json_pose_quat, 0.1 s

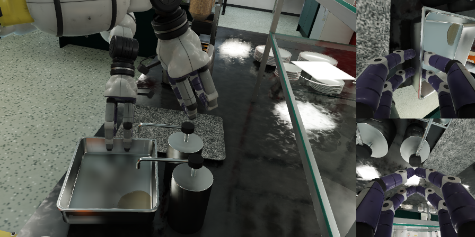R 937 138 1193, 35 22 -91, -54 84 0, 0, tips 29 -14 233, 29 10 233, -29 11 234, -29 -11 234. L 687 156 972, 18 -56 -81, 25 -77 59, 1, tips 29 14 233, 29 -13 233, -29 -13 233, -29 13 233. Camera 1007 -610 1606, -14 84 -53, 97 23 11
{"right": {"position": [0.937, 0.138, 1.193], "rotation": [0.207, -0.274, 0.937, 0.060], "gripper": 0.000, "thumb": [0.029, -0.014, 0.233], "index": [0.029, 0.010, 0.233], "middle": [-0.029, 0.011, 0.234], "ring": [-0.029, -0.011, 0.234]}, "left": {"position": [0.687, 0.156, 0.972], "rotation": [0.304, 0.939, 0.151, 0.048], "gripper": 0.001, "thumb": [0.029, 0.014, 0.233], "index": [0.029, -0.013, 0.233], "middle": [-0.029, -0.013, 0.233], "ring": [-0.029, 0.013, 0.233]}}

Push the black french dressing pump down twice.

{"right": {"position": [0.937, 0.138, 1.194], "gripper": 0.002, "thumb": [0.029, -0.015, 0.234], "index": [0.029, 0.013, 0.235], "middle": [-0.029, 0.013, 0.235], "ring": [-0.029, -0.013, 0.235]}, "left": {"position": [0.687, 0.155, 0.974], "rotation": [0.318, 0.935, 0.150, 0.050], "gripper": 0.000, "thumb": [0.029, -0.004, 0.225], "index": [0.029, 0.012, 0.221], "middle": [-0.029, 0.014, 0.220], "ring": [-0.029, -0.014, 0.220]}}
